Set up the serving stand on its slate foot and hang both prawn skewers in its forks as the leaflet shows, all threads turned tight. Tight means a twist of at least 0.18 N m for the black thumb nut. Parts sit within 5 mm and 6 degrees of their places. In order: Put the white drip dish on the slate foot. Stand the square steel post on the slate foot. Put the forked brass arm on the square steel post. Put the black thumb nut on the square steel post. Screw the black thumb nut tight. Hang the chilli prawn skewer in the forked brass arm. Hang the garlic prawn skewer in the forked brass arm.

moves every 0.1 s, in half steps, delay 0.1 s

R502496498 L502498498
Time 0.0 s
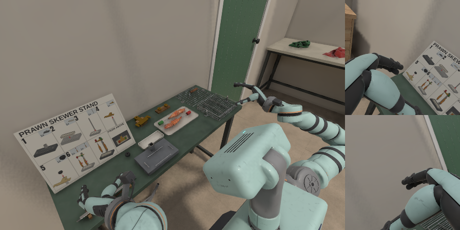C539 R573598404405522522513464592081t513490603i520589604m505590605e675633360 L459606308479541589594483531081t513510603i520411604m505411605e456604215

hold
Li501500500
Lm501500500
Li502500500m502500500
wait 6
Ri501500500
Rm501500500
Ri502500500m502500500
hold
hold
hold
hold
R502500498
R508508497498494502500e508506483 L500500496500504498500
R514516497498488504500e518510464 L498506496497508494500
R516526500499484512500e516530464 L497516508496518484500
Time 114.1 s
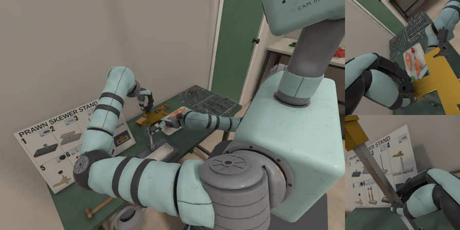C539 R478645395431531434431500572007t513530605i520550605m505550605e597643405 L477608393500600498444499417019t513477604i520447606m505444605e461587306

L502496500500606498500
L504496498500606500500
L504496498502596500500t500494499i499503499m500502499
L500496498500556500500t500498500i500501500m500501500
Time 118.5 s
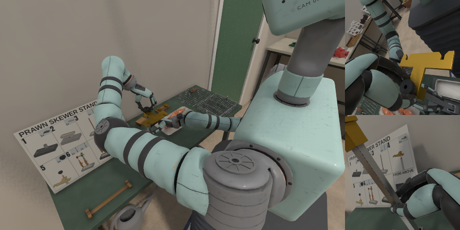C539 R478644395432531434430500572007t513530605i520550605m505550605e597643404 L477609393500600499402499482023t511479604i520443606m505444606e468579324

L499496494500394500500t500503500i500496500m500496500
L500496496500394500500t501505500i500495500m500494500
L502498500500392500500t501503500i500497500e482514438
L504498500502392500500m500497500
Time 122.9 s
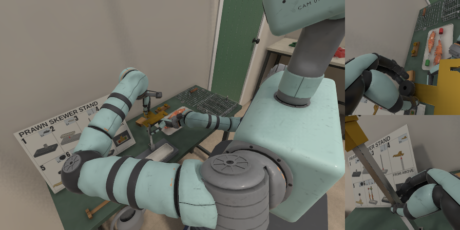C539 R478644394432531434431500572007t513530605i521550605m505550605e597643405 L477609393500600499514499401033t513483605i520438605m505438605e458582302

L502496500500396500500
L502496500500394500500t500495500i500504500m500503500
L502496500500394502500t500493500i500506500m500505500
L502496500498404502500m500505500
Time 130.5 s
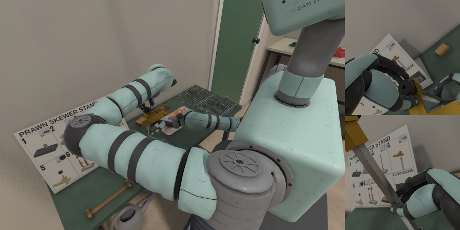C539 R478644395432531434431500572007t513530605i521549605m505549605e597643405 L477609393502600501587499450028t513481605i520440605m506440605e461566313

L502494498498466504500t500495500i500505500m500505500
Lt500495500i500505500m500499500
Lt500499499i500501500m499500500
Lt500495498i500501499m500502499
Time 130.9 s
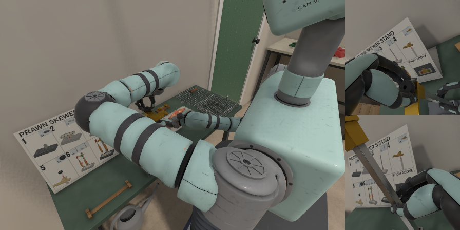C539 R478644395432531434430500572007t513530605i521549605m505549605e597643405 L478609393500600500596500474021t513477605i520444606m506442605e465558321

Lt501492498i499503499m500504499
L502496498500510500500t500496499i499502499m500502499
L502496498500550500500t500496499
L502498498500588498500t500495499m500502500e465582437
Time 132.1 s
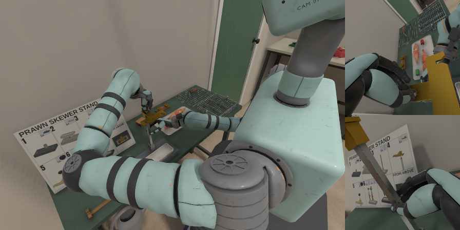C539 R477645395431531434431500572007t513532605i521551605m505551606e597643405 L477609393500600499462499407014t516472604i520447604m505444605e459583302

L502496498502606500500t497496499m500504499
L502496500502608500500i500501500m500502499
L500496502500608500500i500501500m500502500
L502496504500596500500
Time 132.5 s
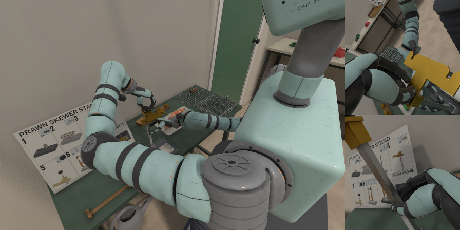C539 R477644395431531434431499572007t513533604i519552606m505552606e597643405 L477609393500600500407500465007t519467602i520448604m505447604e463582315

Rt502515494m500488494 L502496504500556500500t494505501i500498501m500498501
L502494502498508502500t494513502i500493501m500493501
L502494500498454502500t493518503i500490501m500490501
L500496498500412500500t493519502
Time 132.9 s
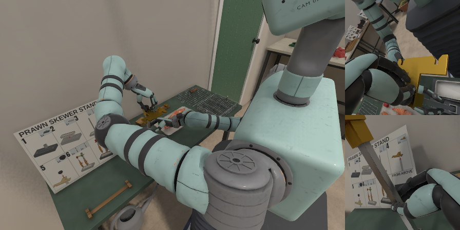C539 R478644395431531434431500572007t513533604i519552606m506552606e597643405 L478609394500600500400500490011t519468602i520445605m505444605e468577326

L498496496500396500500t491518501
L500498496500394500500t492513500e472530424
Ri499492498m499491496 L502498498502394500500t498503500
L502496500502394500500t501498500
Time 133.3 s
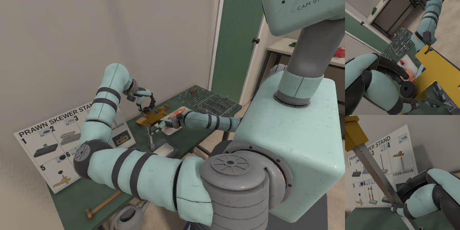C539 R478644394432531434431500572007t513531605i519550605m506550605e597643405 L477609393499600499437498423037t511488604i520438605m505438605e461583310

L504496500502394498500
L504496500502394500500t502497500e490472485
L504498498502396500500
L504498500502396500500
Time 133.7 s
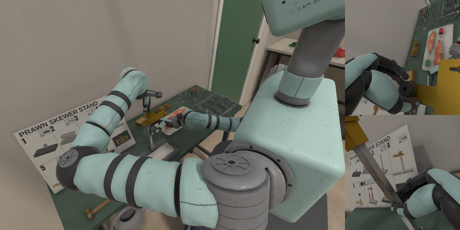C539 R478645394432531434431500572007t513531605i519550606m506550605e597643405 L477609393500600499513499401034t512484604i520438605m505438605e458579301

L502496500500394500500
L502496500500394500500t500498500i500503500m500503500
L504496500498394502500t500496500i500505500m500505500
L502496500498404502500
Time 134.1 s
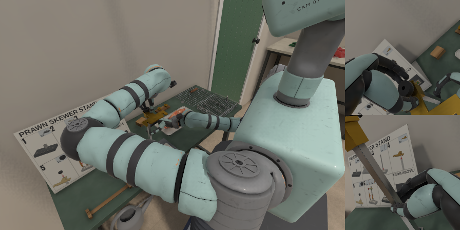C539 R478644394432531434431500572007t513531605i519550606m506550605e597643405 L477609394501600500581499441031t513483604i520439605m505439605e460567311

L502494500498444502500t500496500i500505500m500505500
L502494498498482502500t500497500i500505500m501500500
Lt500497500i500505500
Lt500496500i500501500m500498500
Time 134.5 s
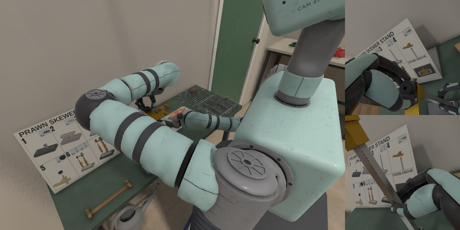C539 R478644395432531434431500572007t513531605i519550606m506550605e597643405 L477609394500600500596500474023t513479604i520445606m505443606e466557321

Lt500499500i500502500m500501500
Lt500497499i500503499m500504499
L504498498500528498500i500504499m500504499
L504498498500572498500t500496499i500505499m500504499
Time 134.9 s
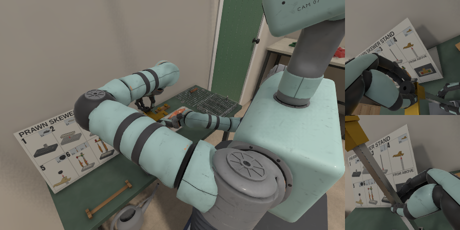C539 R478644395432531434431500572007t513530605i519550606m506550605e597643405 L477608394500600500595500470022t513478604i520445606m506443605e466557321

L502498496500598500500t500495499
L499498494502606500500t499494499i499505498
L499498494502608498500t498494499i499504499m500503499
L500498496502606500500t497494499m500504499e491560451
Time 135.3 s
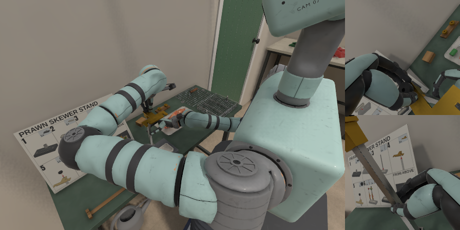C539 R478644394432531434431500572007t513530605i519550606m506550605e597643405 L478609394500600499550499414018t515477604i520449605m505444605e459571308

L500498500502606500500m500505499
L500498500502606500500t496495499
L500498500502606498500t494496499i500502500
L498496498500606498500e516522543
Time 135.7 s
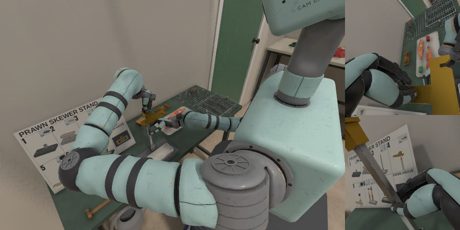C539 R477644395431531434431500572007t513531605i519551606m506551606e597643405 L478609394499600499472499404012t517473603i520451605m506446605e458580302

L500496498500606498500t496497499i500503499m500504498
Rt500515494i499490496m498489495 L500498500502606498500t496498499m500504499
L500496502502606500500t496499500
L502496502500606500500
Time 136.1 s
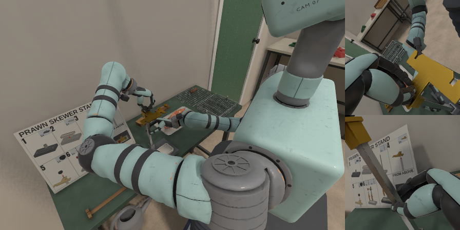C539 R477644395431531434431499572007t513533604i520552606m505552606e596643405 L477609393500600500411500455003t519467602i520454604m506449604e462582313

L502496502500578500500t494503501i500499501m499500500
L502496500500536500500t493510502i500492501m500494501
L502498496498482502500t493517503i500486501m500489501
Rt501513495i499488496 L500498496498428502500t493519503i500486501m500489501
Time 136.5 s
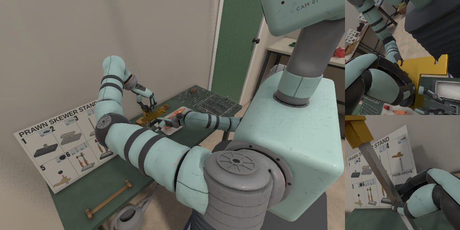C539 R477644395431531434431500572007t513533604i520553606m505552606e597643405 L478609394501600500400501496004t520466601i520450605m505448604e469577326

L498498496498402500500t492520503
L498496498500394500500t491517501
Rt501516494i498492497 L502496498500394500500t495507500
L504496498502394500500t499500500m500499500e480504438
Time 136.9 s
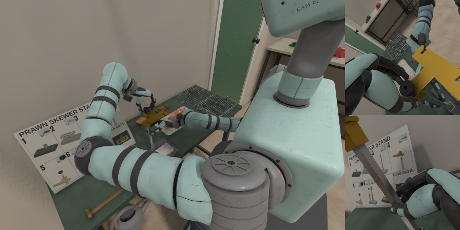C539 R478644394431531434431500572007t512530605i520550605m505550605e597643405 L477609393499600499422499437034t513485604i520438605m505439605e461582311

L504496500502394500500t501496500
L504496500502394498500t502496500
L504498500502394500500
L504498500502394500500
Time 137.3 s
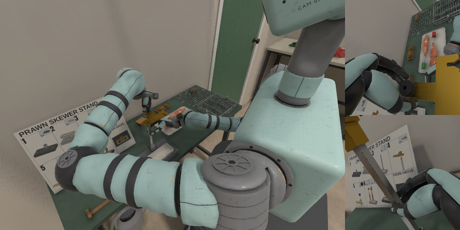C539 R478644394432531434431500572007t512530605i519550605m505550605e597643405 L477609393500600499493499400034t512484604i520438606m505438605e457578301

L502496500500394500500
L502496500500396500500i500501500e518448560
L504496500500396502500t500496500i500506500m500505500
L504496500498394502500
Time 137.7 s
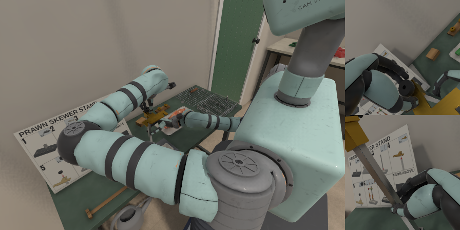C539 R478644394432531434431500572007t512530605i519550605m505550605e597643405 L477609393502600500575499433033t513483604i520438606m505438605e459568309

L502496498498422502500t500496500i500506500m500505500
L502494498498466502500t500496500i500506500m500501500
Lt500496500i500501500m500499500
Lt500496500
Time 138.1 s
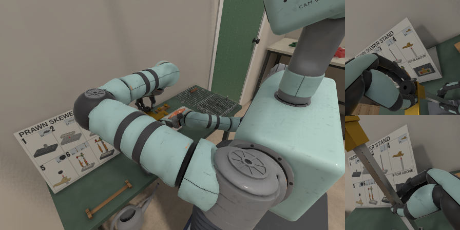C539 R478644395432531434430500572007t512530605i519550605m505550605e597643405 L478609394501600500596499473023t513479604i520445606m505442605e465556321

Lt500499500i500504499m500502500
Lt501496499i499507498m500504499
L502498500500510500500t501493498i499509498m500505498
L502498500500550500500t501492498m500504498
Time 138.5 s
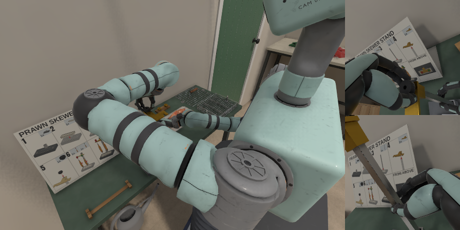C539 R478644395432531434431500572007t512530605i519550605m505550605e597643405 L477609393501600500596499472021t513478604i520445606m505443605e466556321

L502498496500588500500t501489497i499508498m500504499
L499498494502602500500t499487496i499509497m500504499
Rt502518494m500492497 L499498494502606498500t497486496i499511497m500505499
L500498496500608500500t496485496m500507498
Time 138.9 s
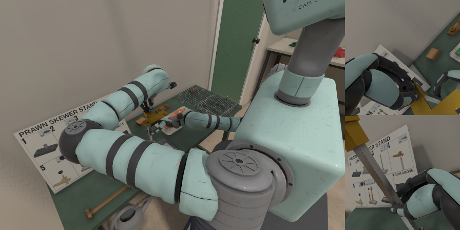C539 R478644395432531434431500572007t512530605i519550605m505550605e597643405 L478609394501600499560499420018t517476604i520446605m505445605e459568310

L502498498502608500500t494485495i498511497e494556460
L502498498502606498500
L500498498502606498500t493486495m501507497
Rm500490495 L500496498502608498500t493486495m500510496
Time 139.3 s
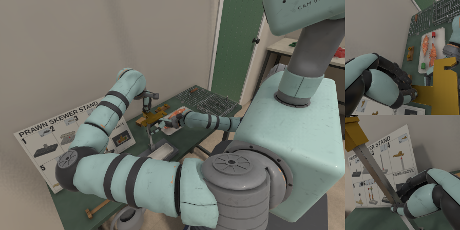C539 R477644394432531434431500572007t513531605i520551605m505551606e597643405 L478609393500600499482499402011t518472603i519452604m505445605e457579301

L500496500502606498500e519518552
Rt501514494i499489496 L500496500502606498500t498490497i500504499m500509497
R504496498 L504496498500482500500t498491497
L504496500i500504499m500507498
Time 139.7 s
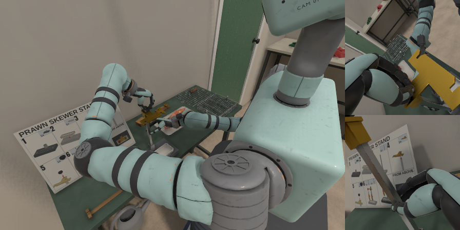C539 R477645395431531434431500572007t513533605i520552605m506552606e597643405 L477609393500600499425500434001t518466601i519456603m505449604e461582311

Lt497491497i499505499m499508498
hold
R504496500 Lt498490496m499509497
Lt499489496i499506498
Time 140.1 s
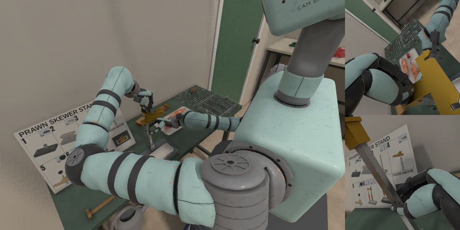C539 R477645395431531434431500572007t513532605i521551605m506551606e596643405 L478609393501600499442500418000t516466602i519457604m505449605e459582305

L502496498
Lm500509497
L500498498i499507498
Lt499490496i499508497m500509496
hold
L498498496t498495497i499503498m499505497
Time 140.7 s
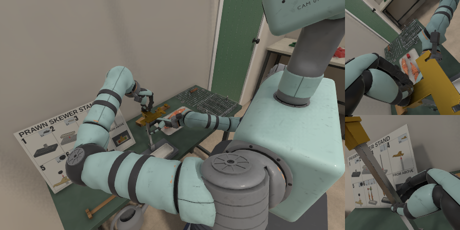C539 R477645395432531434431500572007t513532605i521551605m506551606e596643405 L478609393501600499442500418000t516464602i520457605m506451605e459582305

L496498496t497507501i500492501m500495500
Lt497518502i500487500m500488500
Lt496521503i501483501m500487501
Lt495522502i500486500m500489500
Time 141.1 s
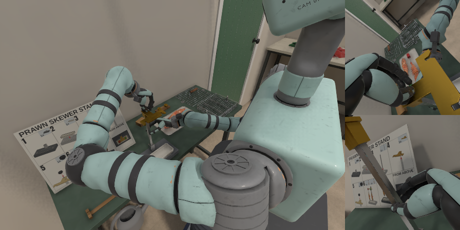C539 R477645395432531434431500572007t513532605i521551605m506551606e596643405 L478609393501600499443500418012t516471603i520449605m505444605e459582305

Ri498491497 Lt496516500m500495500
Lt499504500
Lt500498500
hold
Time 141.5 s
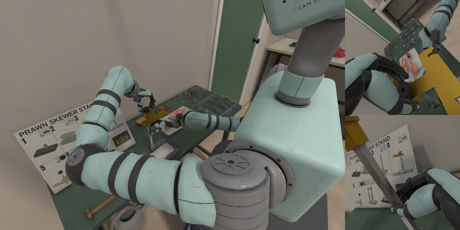C539 R477644395432531434431500572007t513530605i520550605m506550605e597643405 L478609393500600499443500418039t512489604i520438605m505436605e459582305

hold
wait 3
L498496500500500502500
L492496503t500497500i500502500m500502500
Lt500495500i500504500m500504500
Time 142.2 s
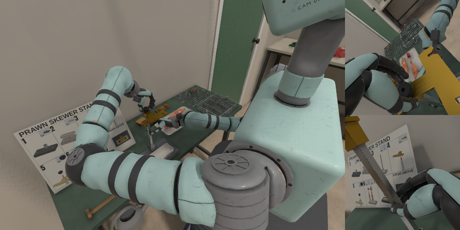C539 R477644395432531434431500572007t513530605i520550605m506550605e597643405 L477609393500600499443499418036t512485604i520437605m505436605e459581305

L500496500m500504500
Lt500495500i500504500m500504500
Lt500496500i500504500m500504500
Rt502517494i499493498 Lt500496500i500504500m500504500
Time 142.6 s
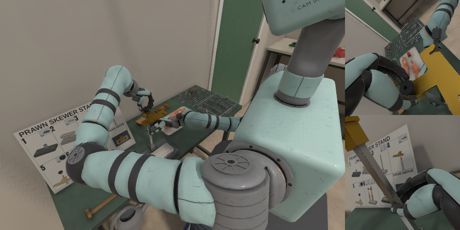C539 R477644395432531434431500572007t513530605i520550605m506550605e597643405 L476609394500600499443499418027t512480604i520441605m505441605e459581306

L502496498502500500500t500496500i500504500m500504500
Lt500501500i500499500m500504500
Lt500496499i500501500m500501500
L502498498t501486496i499506498m500504498
